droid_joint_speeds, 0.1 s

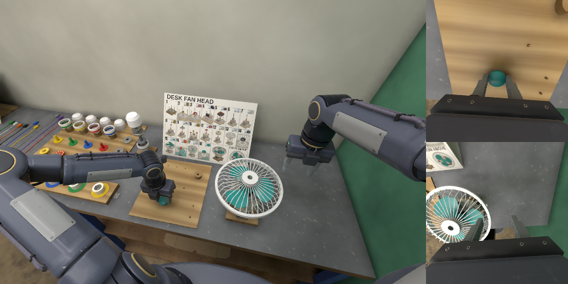R joints -32 19 -22 95 -13 71 16, 440 -173 242, 0 0 -100, -1 -100 0, 62. L joints 61 44 61 123 -74 61 47, 362 278 30, 0 0 -100, -1 -100 0, 39. Torso joints 516. Base. Camera 52 17 712, 69 14 -71, 19 -98 0

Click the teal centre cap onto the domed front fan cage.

[0.44, -0.05, -0.13, -0.21, 0.00, 0.07, -0.60, 0.43, 0.01, -0.01, 0.01, 0.00, 0.01, 0.00, -0.01, 0.73, 0.000, 0.000, 0.000, 0.00]
